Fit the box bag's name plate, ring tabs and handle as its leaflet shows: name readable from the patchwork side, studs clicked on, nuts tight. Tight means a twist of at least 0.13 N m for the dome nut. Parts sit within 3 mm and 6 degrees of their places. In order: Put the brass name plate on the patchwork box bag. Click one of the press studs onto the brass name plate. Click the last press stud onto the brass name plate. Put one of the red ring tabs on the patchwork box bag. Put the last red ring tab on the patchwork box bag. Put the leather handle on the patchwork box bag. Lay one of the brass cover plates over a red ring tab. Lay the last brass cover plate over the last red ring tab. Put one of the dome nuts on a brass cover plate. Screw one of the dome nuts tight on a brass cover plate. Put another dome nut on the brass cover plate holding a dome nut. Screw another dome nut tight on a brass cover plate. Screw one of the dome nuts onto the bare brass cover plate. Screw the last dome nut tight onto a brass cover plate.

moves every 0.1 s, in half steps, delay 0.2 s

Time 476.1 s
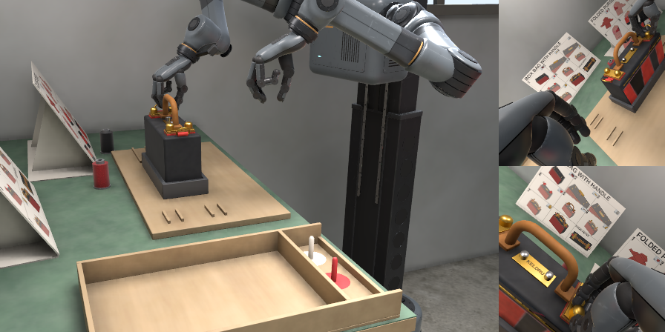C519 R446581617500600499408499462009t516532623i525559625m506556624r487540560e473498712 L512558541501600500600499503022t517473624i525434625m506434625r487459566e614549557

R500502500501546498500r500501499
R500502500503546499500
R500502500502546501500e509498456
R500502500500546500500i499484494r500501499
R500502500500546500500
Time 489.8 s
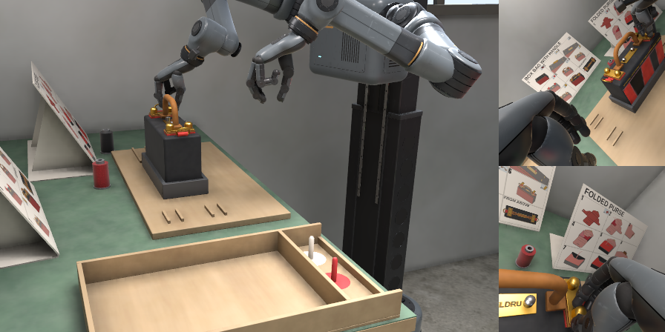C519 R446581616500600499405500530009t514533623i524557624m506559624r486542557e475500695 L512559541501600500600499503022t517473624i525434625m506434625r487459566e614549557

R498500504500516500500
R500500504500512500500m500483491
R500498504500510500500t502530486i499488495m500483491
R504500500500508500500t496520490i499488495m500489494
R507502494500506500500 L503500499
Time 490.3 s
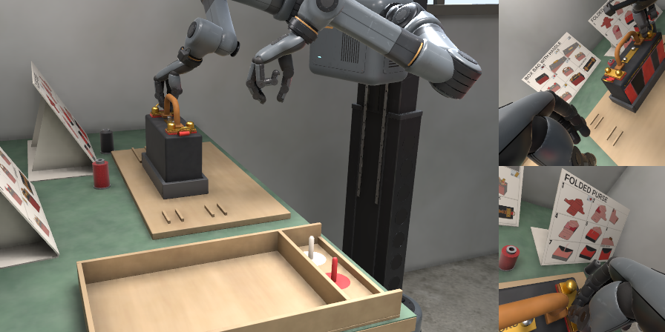C519 R445581616500600499413500549000t525545620i524553623m506555623r486542557e476501690 L512559540501600500600499503022t517473624i525434625m506434625r487459566e614549557

R508502493501504498500m500493497 L504500495
Ri499484494
R510504493 L503500499
Rt498518490i499483493m500492496
R509504495t497516492i499485494m500493497
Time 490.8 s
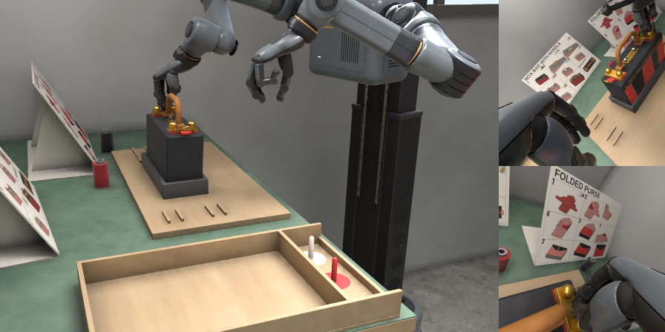C519 R445580617499600500416500554000t523547619i524557624m506551621r486542557e476502689 L512558541501600500600499503022t517473624i525434625m506434625r487459566e614549557

R504504495t497511495i499487495m500496498
R501502498t496506498i499490497m500498500r500500501
R497498501t496502500i499492498m500500501r500500502
R497494503t495498501i500494499m500502502r500499503 L500500500
R498484504t495498501r500499504 L497500501
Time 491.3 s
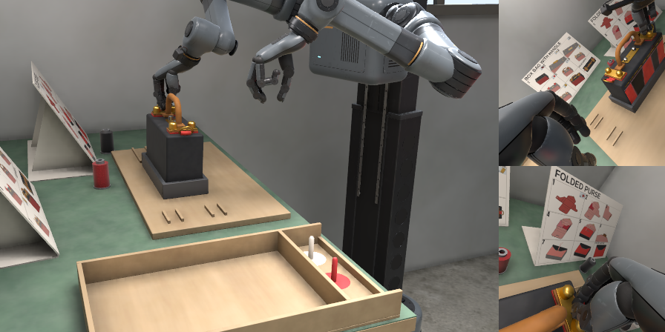C519 R445580617500600499416500554000t522547620i524557625m506551621r486542557e476502689 L512559541501600500600499503022t517473624i525434625m506434625r487459566e614549557

R502474501500490500500t496499500 L499498502
R511472494498450499500t496496500i500499499m500504501r500499503e497472540
R523478493498406499500t496490501i501508500m500510502r500499504e491470573
R524488500498386499500t495485501i501509499m500514501r500499505e488482595 L506496507
R522494501498388499500t492481503i501512501e488494594
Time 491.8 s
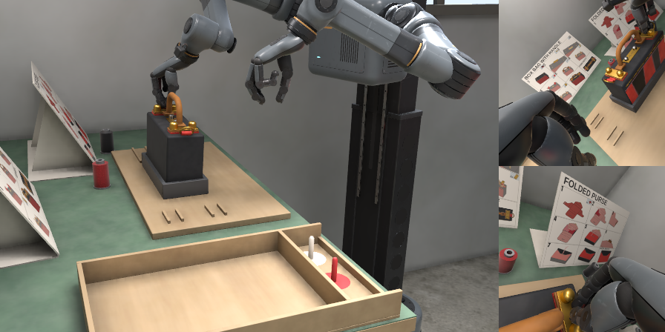C519 R444578616501600500405501531000t523542622i524555625m506554624r487541562e475498698 L512559540502600500600498504022t517473624i525434625m506434625r487459566e614549557

R517494501498428499500t491475504i501514501
R516492503499472497500t488470505i502517502r500500501
Rt487465505i502519503m500502501 L510496502
Rt492485501i500503500m500501500
Rt499503500i500496500
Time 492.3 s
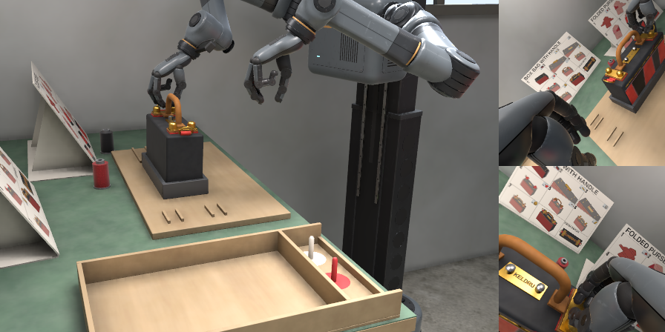C519 R446577615500600500405500469019t521531623i525567624m506567624r487540566e473497710 L511559540502600500600498503022t517473624i525434625m506434625r487459566e614549557

Rt502510500
R496502498t503509500i500496500
R500500496t502505500 L504500500
R502500496
hold
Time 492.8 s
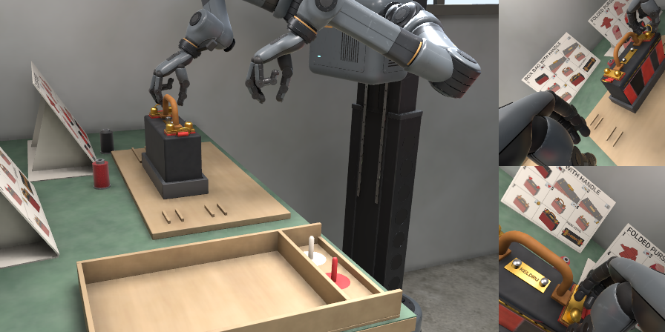C519 R447577616501600500405501469028t516524624i525568625m506568624r487540567e473497711 L511559541502600500600498503022t517473624i525434625m506434625r487459566e614549557

hold
R496512505t500502500i500499500m500499500
R496520509502500501500t500504499i500498500
R498518510t501512497i500494499m500495499r500500498 L499498502
R498512504t500504500i500495500m500496500r500500501
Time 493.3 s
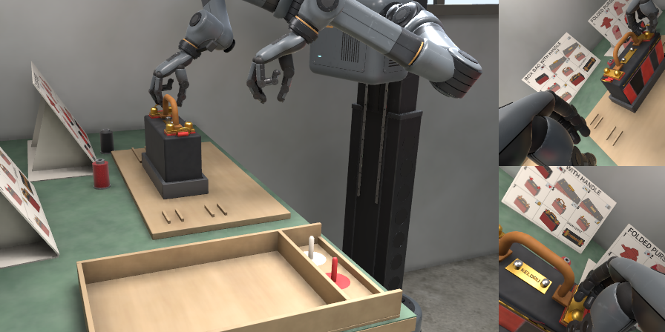C519 R447578616501600500405501468025t517526624i525567625m506568624r487540567e473498710 L512559541501600500600499503022t517473624i525434625m506434625r487459566e614549557

Rt500499501i500495500m500496501r500500501 L500500500
R500504500t500496501m500497501r500500501
Rm500496500
R500504500500500500500i500501500m500494500
R502504501i500501500m500495500
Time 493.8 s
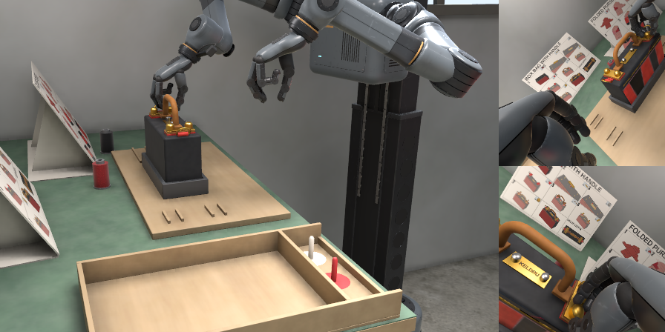C519 R446581617500600500405500468017t517529624i525562625m506563625r487540567e473499710 L512558541501600500600499503022t517473624i525434625m506434625r487459566e614549557

Rm500495500
hold
Rt501513497i500495498m500495497r500500499
Rt503525492i499489496m500490494r500500497
Rt504532487i499484494m500486492
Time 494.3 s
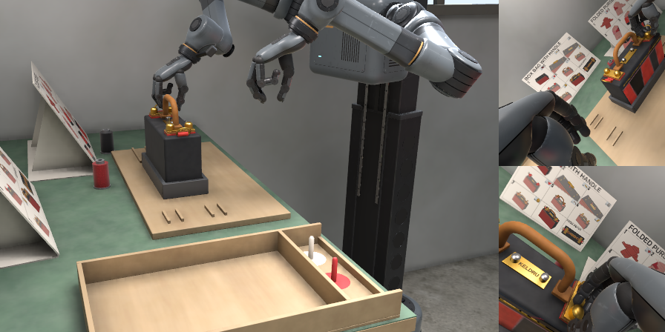C519 R446581617500600500405500469016t517527624i525562624m506557625r487540567e473499710 L512559541501600500600499503022t517473624i525434625m506434625r487459566e614549557

Rr500500497
Ri499484494r500500497
Rm500490495r500500497
R501502498501504498500r500500497
R501502498501520498500r500500497 L501500498
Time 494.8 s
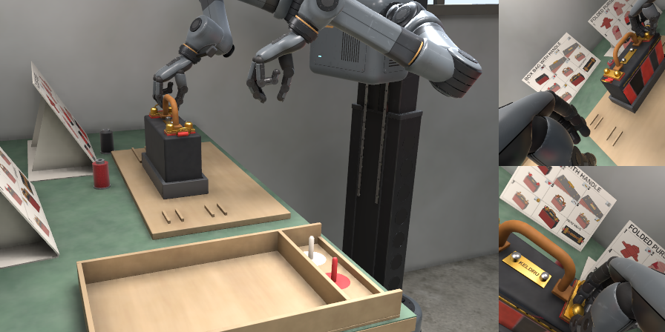C519 R446581617500600500405500468007t516533623i525561624m506553623r487540563e473499711 L512558541501600500600499503022t517473624i525434625m506434625r487459566e614549557

R499502497502536501500
R499502497502544501500m500489494r500501497e506496457
R499502497500546500500
R499502497501548498500 L498500499
R499502497501548498500t509528488r500501499
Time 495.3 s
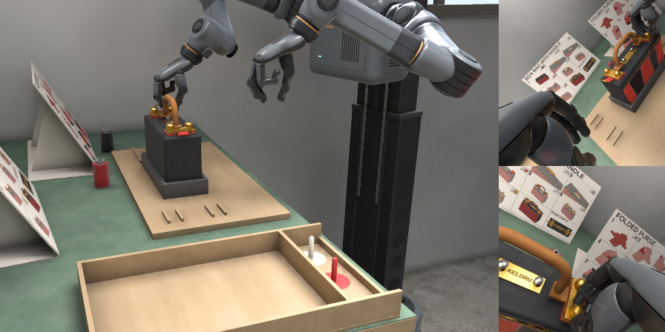C519 R446581617500600500400500490007t514533622i525560624m506554623r487540559e473499705 L512558541501600500600499503022t517473624i525434625m506434625r487459566e614549557

R499502497502548501500
R499502497502548501500t513528488r500501499e509506456
R500502496500546500500i499484494m500496498
R500502491500542500500t513526489m500495497r500501500
R499502493501528498500
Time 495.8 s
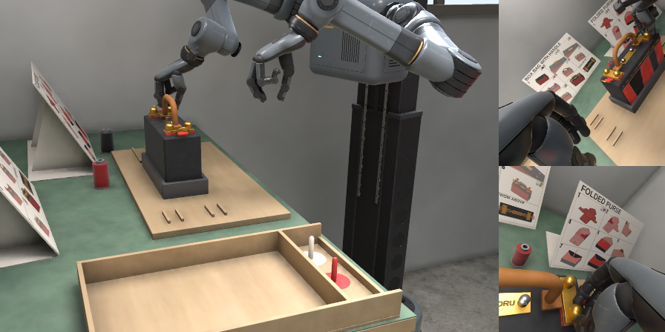C519 R446581617500600500406500534002t511535622i525560624m506547620r487542557e475501694 L512558541501600500600499503022t517473624i525434625m506434625r487459566e614549557

hold
R496504494t513526489i498482493m500498499
hold
R498502499
Rt514525489m500497498
